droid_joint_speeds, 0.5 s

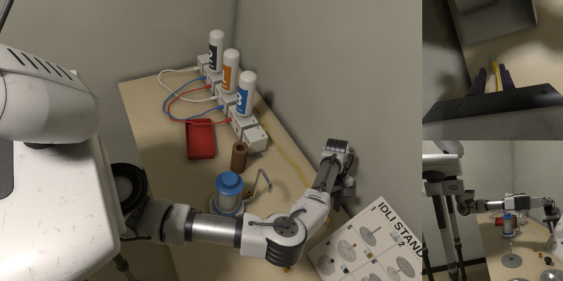R joints 39 95 -101 78 80 -95 131, 840 -98 58, -2 -38 -92, -100 4 0, 29. Torso joints 667. Base. Camera 287 -384 968, 25 59 -77, 93 -38 2

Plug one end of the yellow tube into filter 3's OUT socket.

[-0.01, -0.10, -0.08, -0.02, -0.08, 0.09, 0.03, 0.73, 0.002, 0.000, 0.000, 0.000]
